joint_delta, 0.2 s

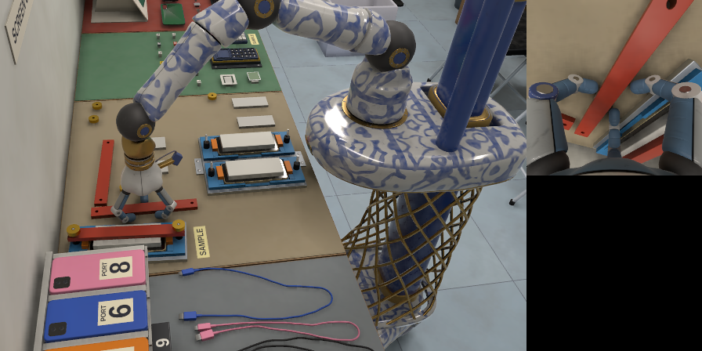R joints -3 64 19 71 -23 49 -63, 621 135 1, 0 0 -100, -1 100 0, 49, tips 0 -33 133, 28 16 133, -28 17 133. Torso joints 581. Base. Camera 584 1027 892, -19 -73 -66, -98 19 7

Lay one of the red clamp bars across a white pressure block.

R500502500498500500500496t500503499i497498499m503498499 B500500500
